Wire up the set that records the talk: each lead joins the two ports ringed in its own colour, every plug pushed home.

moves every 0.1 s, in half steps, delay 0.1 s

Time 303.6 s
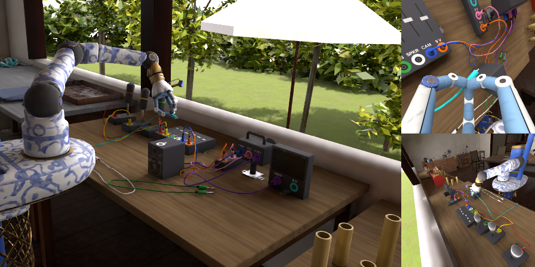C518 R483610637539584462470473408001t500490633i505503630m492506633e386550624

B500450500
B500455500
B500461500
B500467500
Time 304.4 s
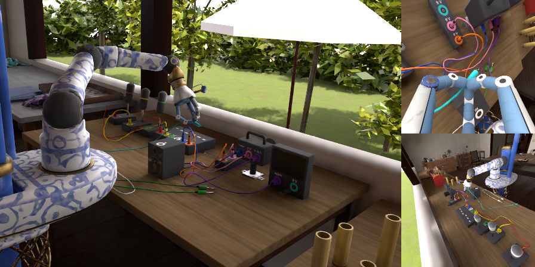C518 R502610616539584462471473408001t500490633i505503630m492506633e405550603

hold
hold
hold
B500501500
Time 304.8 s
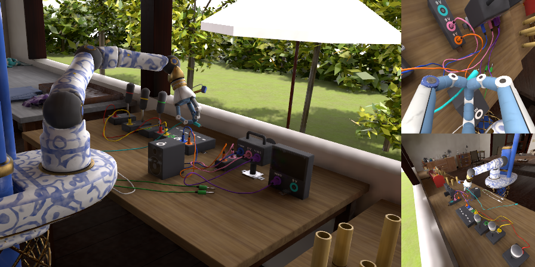C518 R502610617539584462470473408001t500490633i505503630m492506633e405550603

B500506500
B500517500
B500528500
B501536500
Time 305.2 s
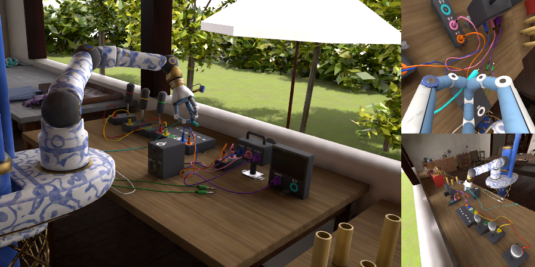C518 R497610622539584462470473408001t500490633i505503630m492506633e401550608

B501538500
B501537500
B500533501
B500525501
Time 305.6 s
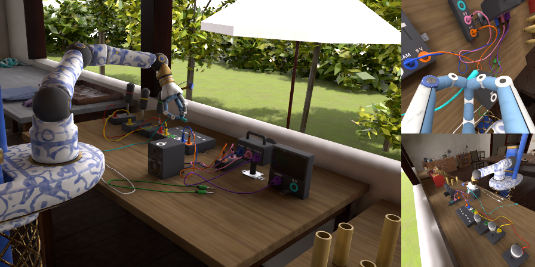C518 R486610634540584462471473408001t500490633i505503630m492506633e390550620

B500514500
hold
hold
hold
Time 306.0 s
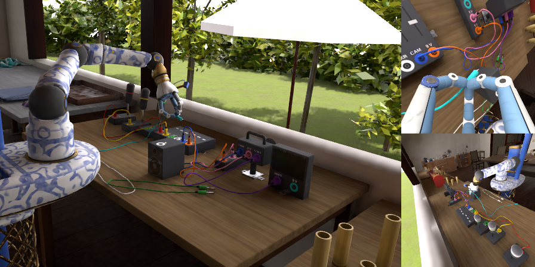C518 R484610636540584462471473408001t500490633i505503630m492506633e387550623

hold
hold
hold
R492482493
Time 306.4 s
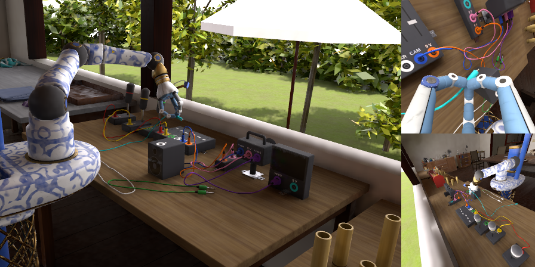C518 R484610636540584462471473408001t500490633i505503630m492506633e387550623

R482464483
R462456463
R445456448
R436460444t500507496m509493493
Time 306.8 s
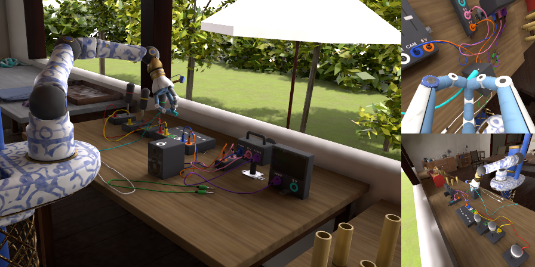C518 R476602629540584463471473408001t500490633i505503630m492506633e377542619

R439466444t500508495i494497496m510493492
R454476457i493496495m511492491
R468486470t500509494m512491490
R483494484
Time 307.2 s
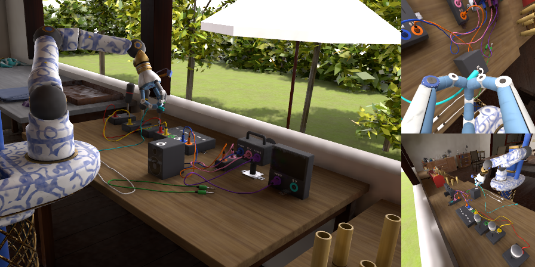C518 R466596619540584463471473408001t500491633i505503630m492506633e365535612

Rt500507495i496497497m509493493
hold
hold
hold
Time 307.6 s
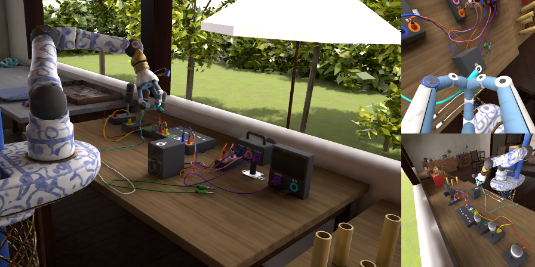C518 R465596619540584462471473408001t500491633i505503630m492506634e365535612

R503500494499498503500
R510504481499494507500
R519510463499488514500
R524514447496478522500e543444475
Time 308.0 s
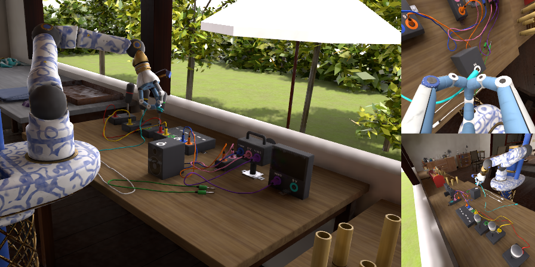C518 R467597614536586464477470407001t500491633i505503630m492506634e368532611

R527518431494468531500e562426460
R531520418489458540500i494497496m510492492e584420448
R534522411480444547500t500508494i493496495m511492491e600428444
R533520410471430552500t500509494m512491490e601446448
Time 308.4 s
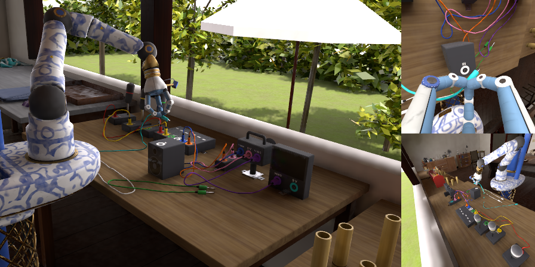C518 R473602597522591464519460410001t500491633i505503630m492506634e387515600

R532518412460418553500e588470462
R532516419449410548500e566490478
R531514436446414535500i492495495e537502494
R526510455453428523500e513506502
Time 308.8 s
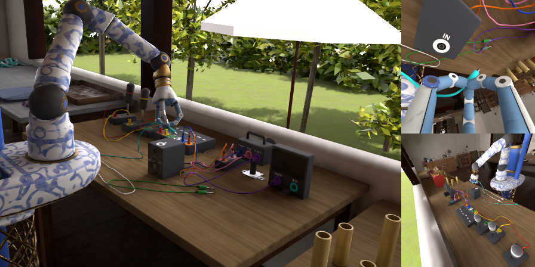C518 R481606579520581445579454460001t500491633i505503630m492506634e402512595

R519504472464446513500e499504507
R513502486475464504500e494502506
R506502494487480500500i493496495m511492491
Rt500507495i495497497m509493493
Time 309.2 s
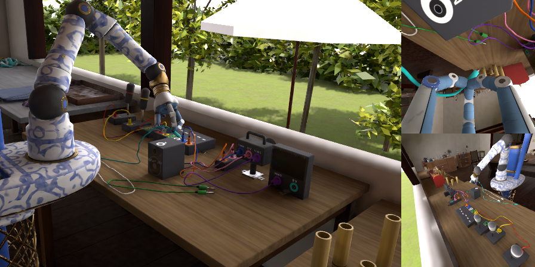C518 R484607575533571438589455496001t500491634i505503631m492506634e401512596

Rm509493492
hold
hold
hold
R503500496500494504500
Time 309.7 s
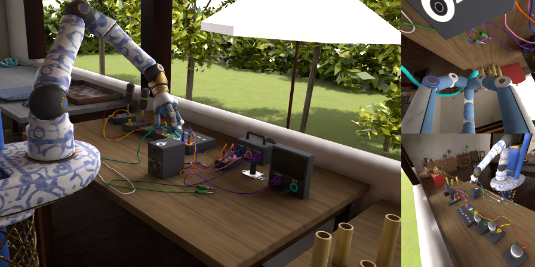C518 R484607575534571438589454496001t500491634i505503631m492506634e401512596

R510502493499476512500e510480472
R518502486494452523500e520466448
R526500486489430535500e528458429
R531496495481414542500t500508495i494497496m510493492e531460422
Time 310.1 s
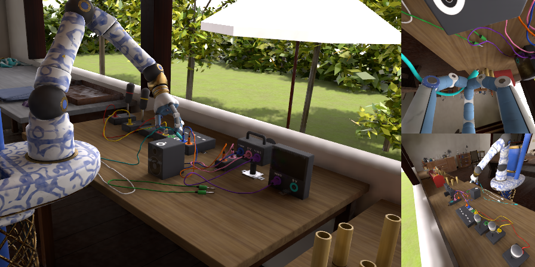C518 R487607573539574445592467521001t500491634i505503631m492506634e405506586

R532490505472404540500t500509494i493496495m511492491e526468425
R531482515463400533500t500510493i492496494m512491490e517474434
R531470524456396528500i492495494m513491489e506476440
R526462531453398518500e498478445
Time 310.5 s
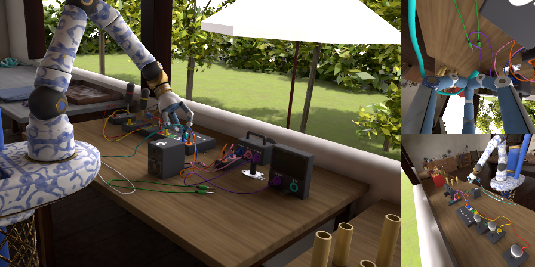C518 R495604576553576462555504584001t500491634i505503631m492506634e410500571

R519464531461414507500e490482451
R511470524473438501500e487488464
R507480517484464500500e490492478
R502492508493486499500
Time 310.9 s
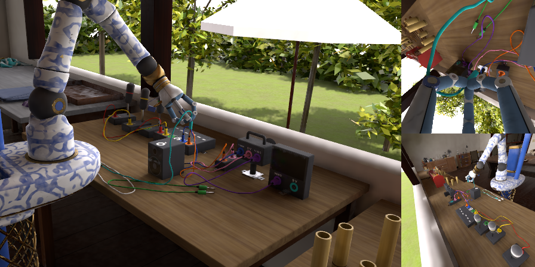C518 R499597582567571477500530595001t500491634i505503631m492506634e407497563

R501498502499496498500t500508495i494497496m510492492
Ri495497496m509493492
hold
hold
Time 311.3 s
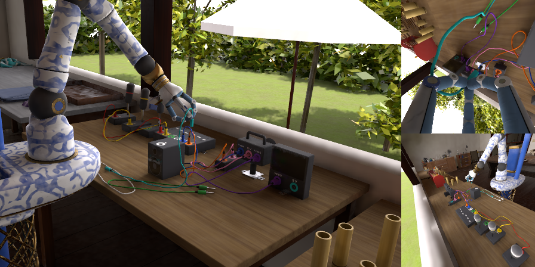C518 R499596583568570479497532595001t500491634i505503631m492506634e407497562

hold
R514504513
R531508529500498500500
R550512546500494500500
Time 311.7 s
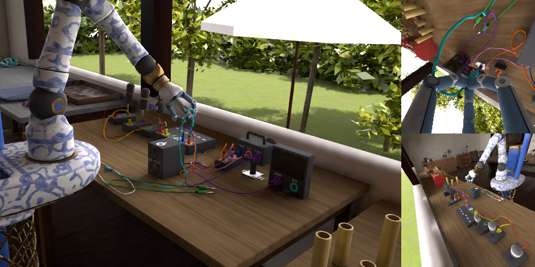C518 R501597585568570479497532595001t500491634i505503631m492506634e410498566

R563516555500492500500
R572520563500490500500t500508494i493496495m511492491
R575522569500488500500t500509493m512491490
R575520569502488499500t500510493i491495494m513491489
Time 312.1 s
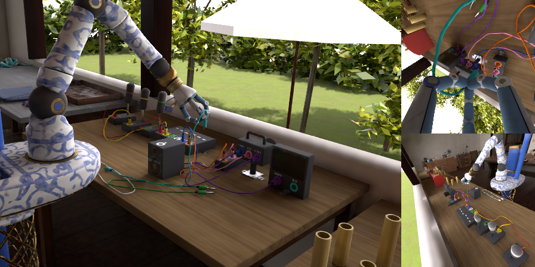C518 R515601598569570483491532594001t500491634i505503631m492506634e421506576

R576520570502486499500
R577520568502486499500
R577522568502486499500
R577526568500486500500
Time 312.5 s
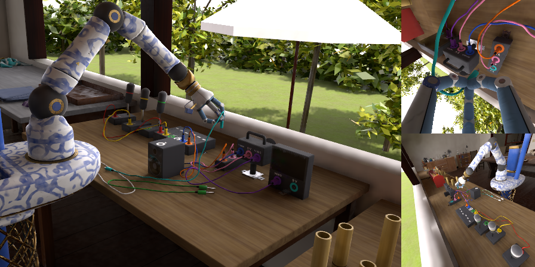C518 R532606613570571490482531593000t500491634i505503631m492506634e434517583

R573534565499486498500
R566550560501488497500
R555566552501492497500
R539578536501494497500
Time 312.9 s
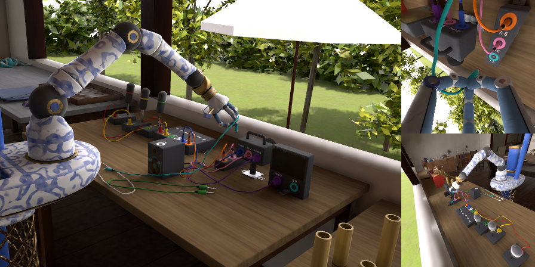C518 R547615627570571495475532591000t500491634i505503631m492506634e447535589

R523580522
R510564510
R503544505
R500522500t500509493i493496494m511491490
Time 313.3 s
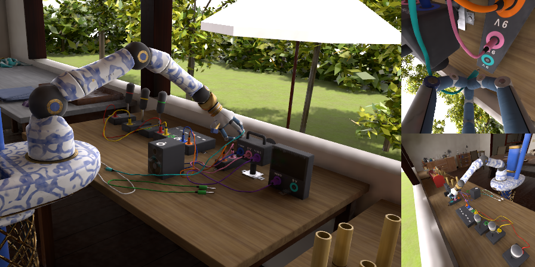C518 R552631632571570496473532591000t500491634i505503631m492506634e450546593

R500506500t500508495i494496496m510492492
hold
Rt500508494
hold
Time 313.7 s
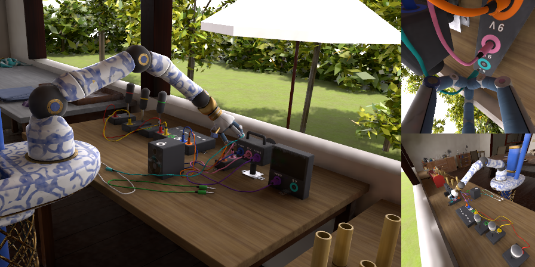C518 R552633632571570497473532591000t500491634i505503631m492506635e450547593

hold
hold
R496508500
R494514501499500498500
hold
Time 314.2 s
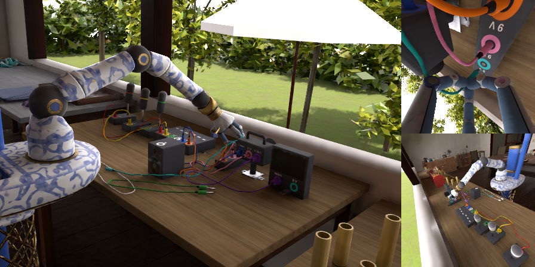C518 R551634632571570497473532591000t500491634i505503631m492506635e449547594

R498504501
hold
hold
hold
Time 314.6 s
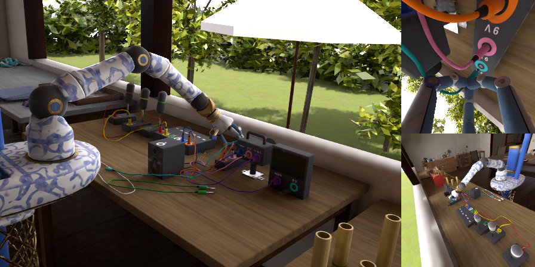C518 R551635632572570496473532591000t500491634i505503631m492506635e449548595

R496504497
R496508497
R496506497
R497506499
R501504502
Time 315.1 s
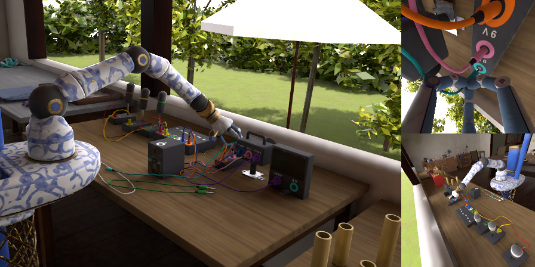C518 R550636631572570496473532591000t500491634i505503631m492506635e449548595

R504504503
R505504502
R505504502
R503504501
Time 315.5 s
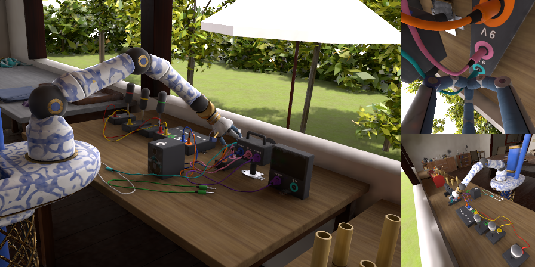C518 R551637632572570496473532591000t500491634i505503631m492506635e450550595

R500504500
R497508499m511492491
R497512499t500509493i493496494m512491490
R497510499t500510493i492495494m513491489
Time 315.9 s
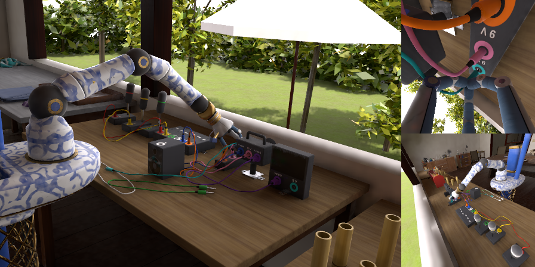C518 R551638632572569496473532591001t500491634i505503631m492506635e450550596

R499508498500500500500t500511492i491495493
hold
hold
R500508500499500507500
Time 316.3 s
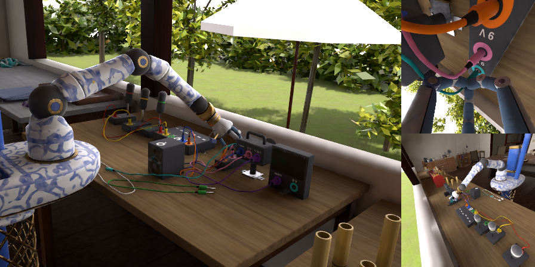C518 R551638632572569497473532591000t500491634i505503631m492506635e449550596

R502510499500500513500
R504510498500500521500
R504512498501500527500
R504512500502500529500
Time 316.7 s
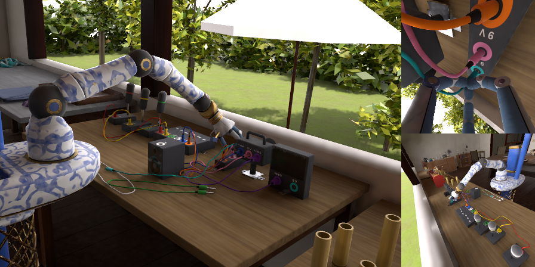C518 R551638632564577497470529591001t500491634i505503631m492506635e456552589

R504514500502500524500
R502518499500500518500
R499524498500500513500
R497532499
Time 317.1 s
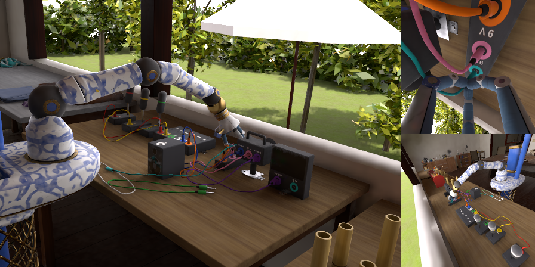C518 R552638632552585498467523591001t500491634i504503631m491506634e460558586

R497542499
R497550499
R499552498t500511494i493496495
R499558498t500508496i496498498m511494494
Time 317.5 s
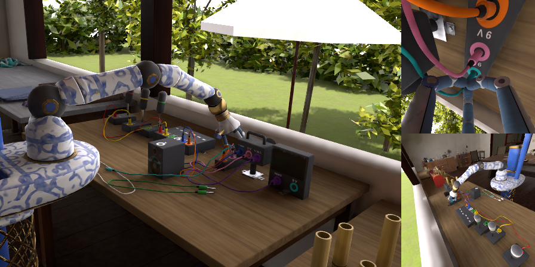C518 R552640632552585498466522591002t500490633i504502629m490505633e460559586

R499564498t500507498i498499500m509495496
R506506503498500501500
hold
R507508501
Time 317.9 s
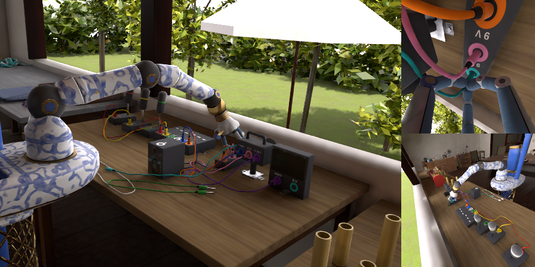C518 R552640632552585498467523591002t500490633i505503630m491506633e460558586

hold
R504510500501500502500
hold
R502508499
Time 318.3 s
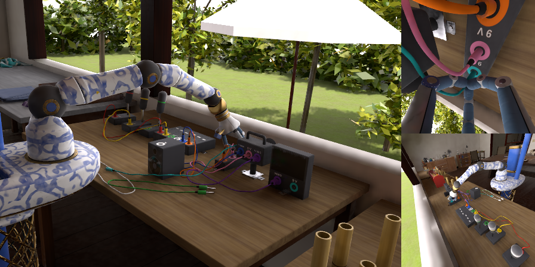C518 R552640632552585498467523591002t500491633i505503630m492506634e460559586

R500506500
hold
R502510499
R502512499t500507496i496497498m509493494
Rt500506497i497498499m508494495
